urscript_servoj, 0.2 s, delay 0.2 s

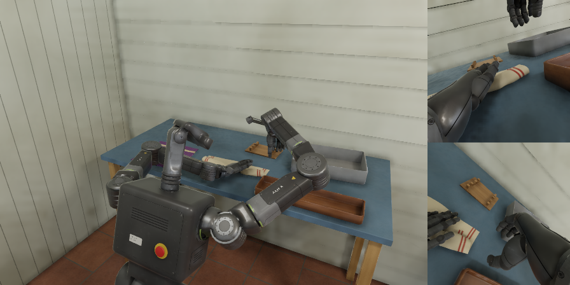R joints -35 141 79 88 90 -78 48, 634 -193 973, 0 -1 -100, 100 1 0, 57, tips 15 11 124, 21 83 125, 4 83 125, -12 83 122, -28 85 109. L joints 110 22 -95 113 20 -66 112, 595 -81 814, 38 -47 -80, -90 2 -44, 30, tips 55 -104 74, 27 -143 97, 4 -153 102, -17 -145 98, -40 -122 85. Torso joints 88. Base. Camera -545 -520 1570, 80 43 -42, 47 -88 0
servoj([-0.6062, 2.4538, 1.3733, 1.5321, 1.5659, -1.3581, 0.8310]) # right
rq_move(103) # right
set_thumb([0.015, 0.011, 0.124]) # right
set_index([0.021, 0.083, 0.125]) # right
set_middle([0.004, 0.083, 0.125]) # right
set_ring([-0.012, 0.083, 0.122]) # right
set_little([-0.028, 0.085, 0.109]) # right
servoj([1.9239, 0.3906, -1.6608, 1.9789, 0.3561, -1.1524, 1.9559]) # left
rq_move(177) # left
set_thumb([0.055, -0.104, 0.074]) # left
set_index([0.027, -0.143, 0.097]) # left
set_middle([0.004, -0.153, 0.102]) # left
set_ring([-0.017, -0.145, 0.098]) # left
set_little([-0.040, -0.122, 0.085]) # left
set_torso([0.088])
set_base([0.000, 0.000, 0.0000])

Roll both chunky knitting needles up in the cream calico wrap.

servoj([-0.6095, 2.4530, 1.3717, 1.5339, 1.5646, -1.3555, 0.8324]) # right
rq_move(104) # right
set_little([-0.027, 0.084, 0.109]) # right
servoj([1.9664, 0.3941, -1.6454, 1.9631, 0.4176, -1.1339, 1.9426]) # left
rq_move(176) # left
set_thumb([0.055, -0.103, 0.074]) # left
set_ring([-0.017, -0.145, 0.097]) # left
set_little([-0.041, -0.122, 0.086]) # left
set_torso([0.089])
set_base([0.000, 0.000, 0.0001])
